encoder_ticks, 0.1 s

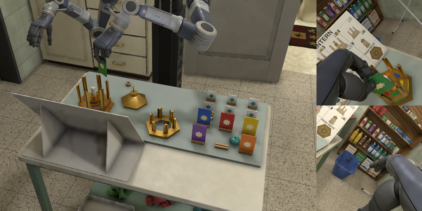R joints 96 32 -44 113 66 -79 -29, 421 -431 1004, 42 5 -90, 90 9 43, 96, tips 15 -12 123, 21 106 124, 4 106 125, -13 107 122, -28 104 102. L joints 15 86 -69 88 59 -77 47, 540 -53 1072, 2 -14 -99, -91 41 -8, 0, tips 16 -41 123, 23 -53 125, 6 -52 125, -10 -42 56, -22 -42 51. Torso joints 568. Base. Camera 1598 583 1813, -73 -27 -63, -35 94 1
3136,2415,1543,3331,2798,1145,1723,96,15,-12,123,21,106,124,4,106,125,-13,107,122,-28,104,102,2220,3021,1268,3048,2719,1167,2579,0,16,-41,123,23,-53,125,6,-52,125,-10,-42,56,-22,-42,51,568,0,0,2048

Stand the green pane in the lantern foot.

3136,2415,1543,3331,2798,1145,1723,96,15,-12,123,21,106,124,4,106,125,-13,107,122,-28,104,102,2224,3017,1269,3052,2719,1172,2573,0,23,-84,93,18,-28,111,4,-29,109,-10,-43,56,-21,-41,52,568,0,0,2048
